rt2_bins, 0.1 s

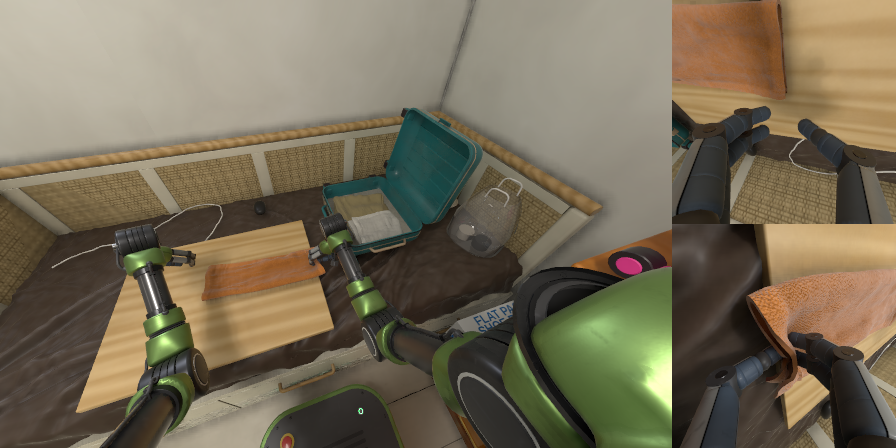R 628 -107 36, 16 55 -82, -2 83 55, 3, tips 0 -8 142, 12 11 144, -12 12 145. L 692 338 140, 32 -29 -90, 23 95 -22, 30, tips 0 24 145, 12 -23 146, -12 -23 146. Base. Head -18 46. Camera 111 -24 793, 66 -21 -72, -31 -95 0

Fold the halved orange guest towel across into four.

0 128 131 134 124 126 127 255 128 128 128 128 128 128 128 128 128 128 128 128 128 128 128 194 128 128 128 128 128 128 128 128 128 128 128 128 128 128
